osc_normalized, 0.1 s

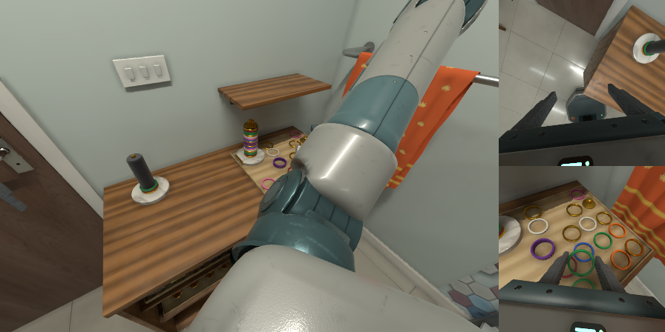R 99 -764 75, 11 -63 -77, -98 -19 1, 65. L 602 -27 305, 0 0 -100, 0 -100 0, 128. Base. Head -66 41. Camera 87 -80 604, 30 -69 -66, -92 -40 0

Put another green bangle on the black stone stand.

[0.140, 0.017, 0.050, 0.007, -0.007, 0.078, 0.06, 0.000, 0.000, 0.000, 0.000, 0.000, 0.000, -1.00, 0.000, 0.000, 0.000, 0.000, 0.000]
